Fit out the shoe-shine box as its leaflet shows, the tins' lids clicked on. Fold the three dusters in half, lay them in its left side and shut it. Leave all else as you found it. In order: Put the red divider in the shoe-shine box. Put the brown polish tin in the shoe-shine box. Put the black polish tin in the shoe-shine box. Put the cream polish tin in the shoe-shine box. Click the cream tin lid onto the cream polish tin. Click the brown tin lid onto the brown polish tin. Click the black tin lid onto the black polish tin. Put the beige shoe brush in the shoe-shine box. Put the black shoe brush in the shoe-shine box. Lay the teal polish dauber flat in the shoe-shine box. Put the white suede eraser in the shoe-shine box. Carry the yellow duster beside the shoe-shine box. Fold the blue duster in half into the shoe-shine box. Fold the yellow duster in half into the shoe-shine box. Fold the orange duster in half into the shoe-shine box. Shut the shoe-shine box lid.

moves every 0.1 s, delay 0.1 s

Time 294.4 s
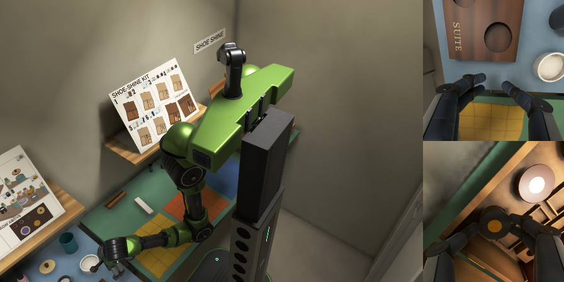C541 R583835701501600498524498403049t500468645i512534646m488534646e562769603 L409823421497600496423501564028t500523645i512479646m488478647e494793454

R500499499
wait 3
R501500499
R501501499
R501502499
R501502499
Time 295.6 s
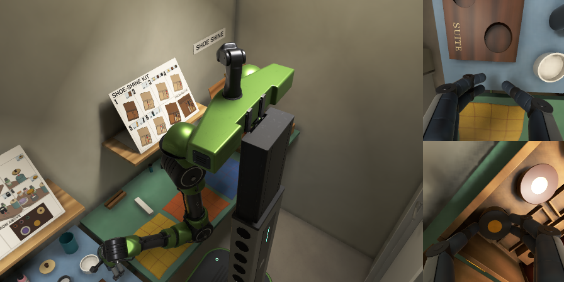C541 R583836702501600499524498403049t500468645i512534646m488534646e562768603 L409823421497600496423501564028t500523645i512479646m488478647e494793454

R500506499
R499505499
R499506499499500500500
R499507499
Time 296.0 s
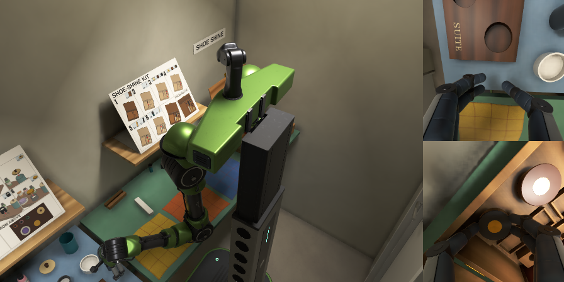C541 R583837702501600499523499403049t500468645i512534646m488534646e562768603 L409823421497600496423501564028t500523645i512479646m488478647e494793454

R499508499
R499509499
hold
hold
hold
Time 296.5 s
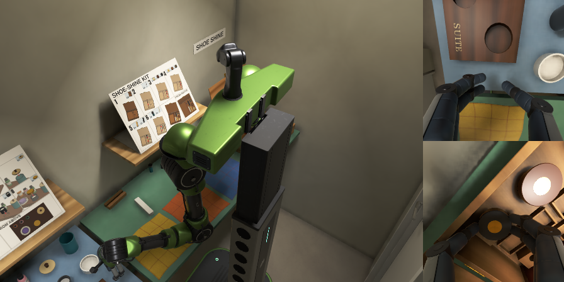C541 R583837702501600500523500403049t500468645i512534646m488534646e562768603 L409823420497600496423501564028t500523645i512479646m488478647e494793454

R499506499
R499503499
R499500499
R499497499
R498494499
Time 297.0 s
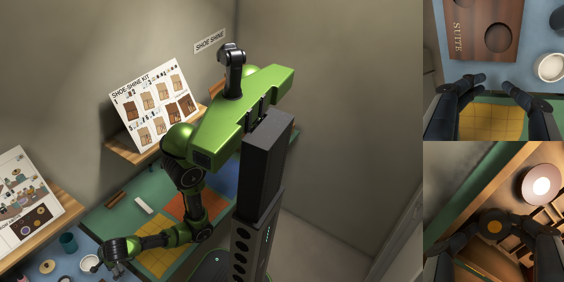C541 R583837701501600499523498403049t500468645i512533646m488534646e562768603 L409823421497600496423501564028t500523645i512479646m488478647e494793454

R498492499
R499490499
R499491499
R500493499
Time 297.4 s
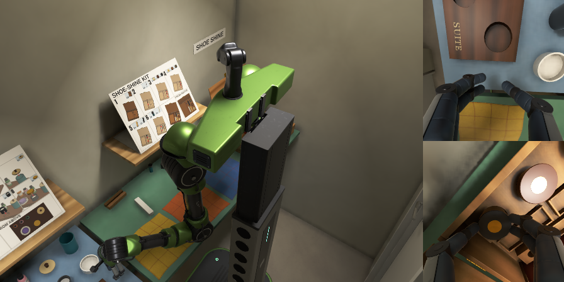C541 R583834702501600498523498403049t500467645i512533646m488534646e562769603 L409823421497600496423501564028t500523645i512479646m488478647e494793454

R500495499
hold
hold
hold
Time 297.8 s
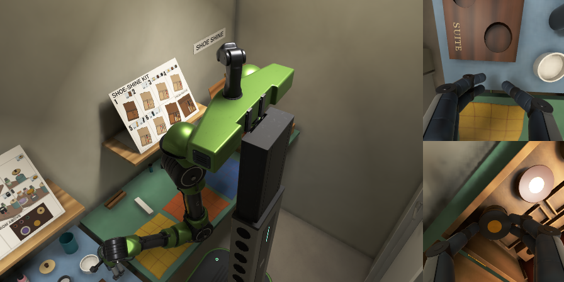C541 R583833702501600498523498403049t500467645i512533646m488534646e562768603 L409823421497600496423501564028t500523645i512479646m488478647e494793454

R500496499
R500494499
R500492499
R500492498
hold
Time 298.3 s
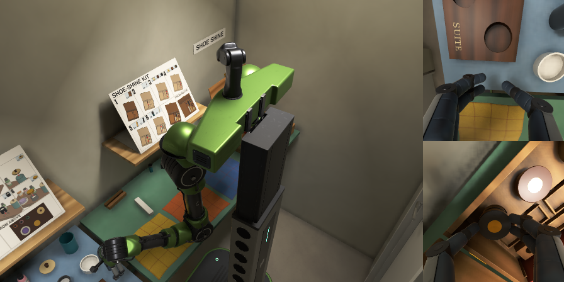C541 R583832702501600498523498403049t500467645i512533646m488534646e562769603 L409823421497600496423501564028t500523645i512479646m488478647e494793454

hold
R501501499
R501504499
R501507499
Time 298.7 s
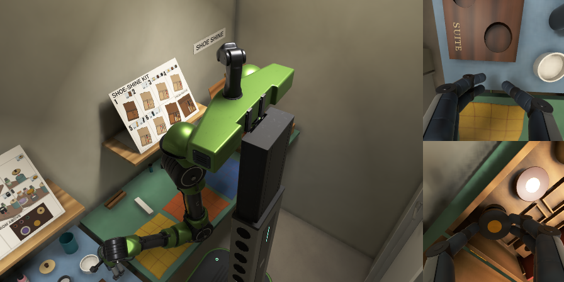C541 R583831702501600498523498403049t500467645i512533646m488534646e562769603 L409823421497600496423501564028t500523645i512479646m488478647e494793454

R500508499
R500508499
R500507499
R500505498
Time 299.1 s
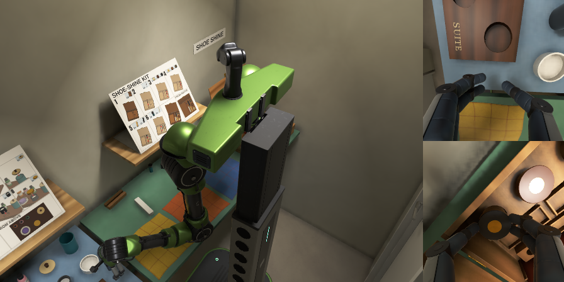C541 R583834702501600498523498403049t500467645i512533646m488534646e562768603 L409823421497600496423501564028t500523645i512479646m488478647e494793454

R500503499
hold
hold
R500500499
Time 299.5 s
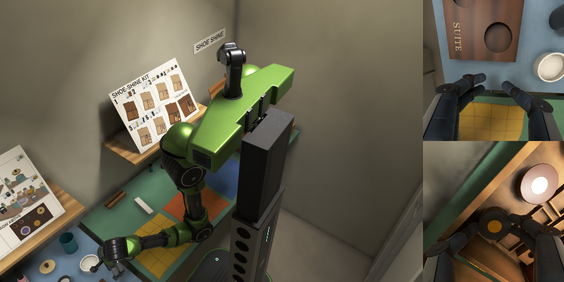C541 R583836702501600498523498403049t500468645i512533646m488534646e562768603 L409823421497600496423501564028t500523645i512479646m488478647e494793454

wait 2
R500500499500501500500
R500500498501502501500
R500500498502503501500
R500499498502503501500
